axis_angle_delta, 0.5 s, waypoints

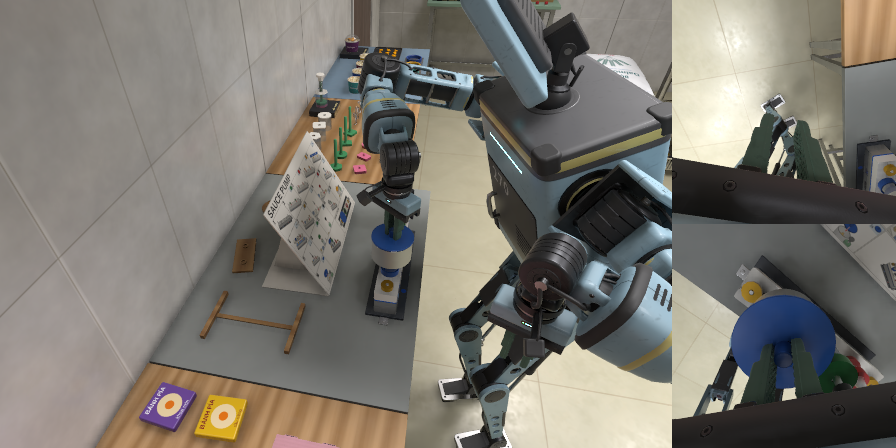R 375 -2 215, 0 0 -100, 55 -83 0, 17. L 258 398 276, 0 0 -100, 75 -67 0, 22. Base. Camera 582 783 916, -7 -76 -64, -99 11 -3

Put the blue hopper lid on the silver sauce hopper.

right position: 0.0 0.0 -0.3; gripper: 1.1
left position: 0.0 0.0 0.0
base: 0.0 0.0 0.0
